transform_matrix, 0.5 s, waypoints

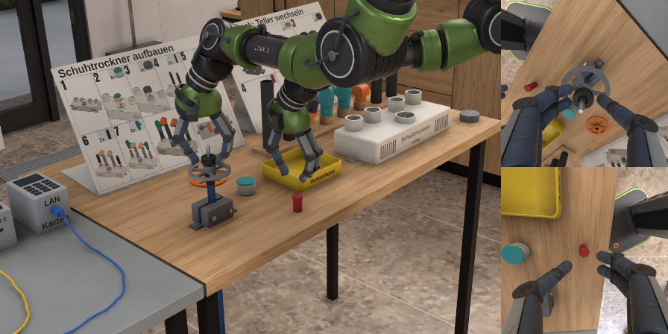R 389 -152 92, -8 0 -100, -92 38 8, 36, tips 0 -27 146, 12 26 147, -12 26 147. L 549 -84 140, -9 -1 -100, 99 10 -9, 35, tips 0 27 145, 12 -25 146, -12 -26 146. Base. Camera 90 1125 685, 27 -87 -41, -96 -27 -5
right matrix: -0.378 -0.922 -0.083 0.389 -0.925 0.379 -0.004 -0.152 0.035 0.075 -0.997 0.092; gripper: 0.036; thumb: 0.000 -0.027 0.146; index: 0.012 0.026 0.147; middle: -0.012 0.026 0.147
left matrix: -0.104 0.991 -0.087 0.549 0.995 0.103 -0.010 -0.084 -0.001 -0.087 -0.996 0.140; gripper: 0.035; thumb: 0.000 0.027 0.145; index: 0.012 -0.025 0.146; middle: -0.012 -0.026 0.146
base: 0.000 0.000 0.000

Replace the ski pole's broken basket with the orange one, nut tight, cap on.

right matrix: -0.378 -0.922 -0.083 0.389 -0.925 0.379 -0.004 -0.153 0.036 0.075 -0.997 0.092
left matrix: -0.102 0.991 -0.088 0.549 0.995 0.101 -0.009 -0.084 0.000 -0.089 -0.996 0.140; gripper: 0.019; thumb: 0.000 0.019 0.146; index: 0.012 -0.016 0.147; middle: -0.012 -0.018 0.147
